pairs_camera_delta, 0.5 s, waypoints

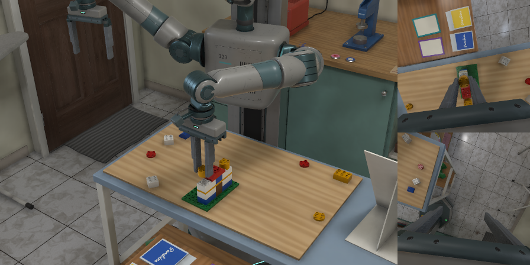R -369 -280 1910, 3 85 52, -91 -18 36, 128. L 13 104 1529, 3 85 52, -78 -30 55, 30. Base. Camera 1009, -3 -85 -52

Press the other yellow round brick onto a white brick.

R: position x=+0 y=+0 z=+0 rotation rx=+0.1 ry=+0.0 rz=+0.0 | L: position x=+1 y=+21 z=+14 grip=-10 | base forward=+0 left=+0 turn_left=+0.0
